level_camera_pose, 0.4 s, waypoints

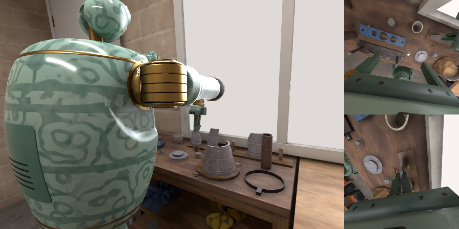R 117 261 923, -14 97 -18, 61 22 76, 6. L -97 89 960, 0 100 0, 84 0 -55, 110. Base. Camera 371, -1 19 98, 100 7 0
R529565481486597482561522576006 L476522490500600500584500445110 B500500500

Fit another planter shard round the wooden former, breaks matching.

R528560469480598491590522538000
